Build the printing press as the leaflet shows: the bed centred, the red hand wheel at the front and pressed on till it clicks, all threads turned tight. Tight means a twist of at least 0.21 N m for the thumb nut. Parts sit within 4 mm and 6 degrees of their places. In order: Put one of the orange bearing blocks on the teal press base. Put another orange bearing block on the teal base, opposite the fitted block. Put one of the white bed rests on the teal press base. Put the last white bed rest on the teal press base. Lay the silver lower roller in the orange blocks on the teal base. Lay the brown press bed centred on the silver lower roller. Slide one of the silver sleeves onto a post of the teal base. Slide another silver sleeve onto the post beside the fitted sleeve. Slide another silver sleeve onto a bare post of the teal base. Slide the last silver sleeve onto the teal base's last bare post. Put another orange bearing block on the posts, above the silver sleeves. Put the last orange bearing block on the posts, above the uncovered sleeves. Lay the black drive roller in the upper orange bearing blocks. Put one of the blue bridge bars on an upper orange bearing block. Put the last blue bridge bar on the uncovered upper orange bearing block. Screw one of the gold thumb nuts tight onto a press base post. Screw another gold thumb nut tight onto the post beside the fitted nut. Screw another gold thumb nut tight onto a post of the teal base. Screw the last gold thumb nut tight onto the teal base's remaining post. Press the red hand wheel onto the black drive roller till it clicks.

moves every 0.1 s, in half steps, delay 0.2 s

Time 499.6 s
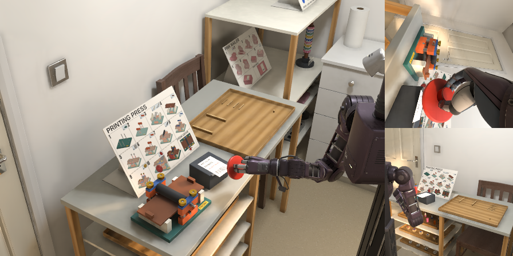C533 R546751567439541568421462452024t513520604i520557605m505557605r491536547l482535543e639767590

R469490383526486512500e456496438
R470492384525486510500e456492440
R467494384526486512500e449486445
R462498387526484512500e429476462
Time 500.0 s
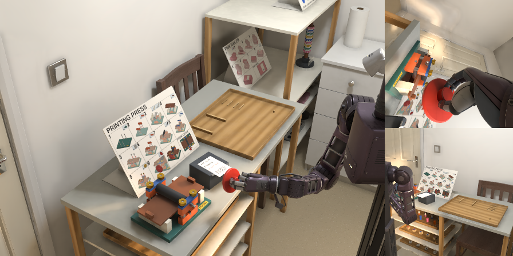C533 R540748545430524567429465439024t513520604i520557605m505557605r491536547l482535543e630767579

R450512394526484512500e405466479
R439530413524486509500e393454491
R429554457519490507500e403452506
R427570501509494504500e433462514
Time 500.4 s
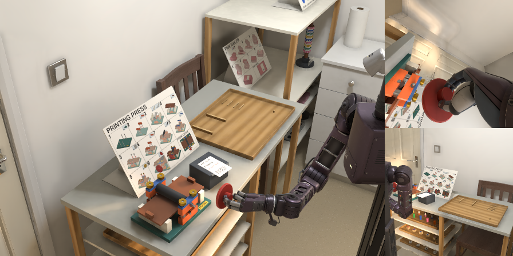C533 R532748523423506563438471427024t514520604i520557605m505557605r491536547l482535543e617763570

R435572529e460478515
R450560533
R469542526
R482526516
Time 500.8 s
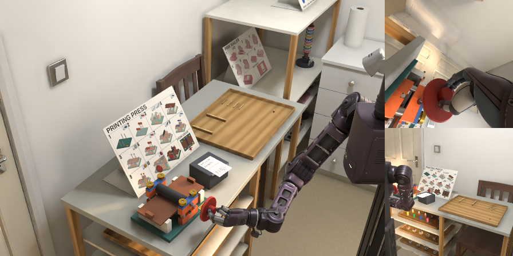C533 R519760522420499561442474423024t514520604i520557605m505557605r491536547l482535543e603756570

R493512507
hold
hold
hold
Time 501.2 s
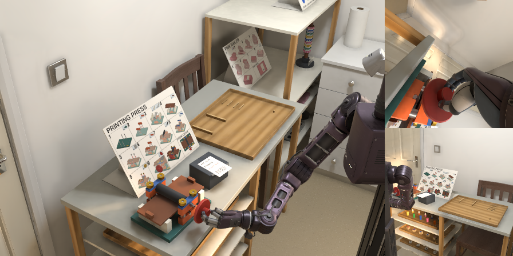C533 R515765525420500560442474423024t514520604i520557605m505557605r491536547l482535543e601755571

Rt502529489
hold
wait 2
R501500502
hold
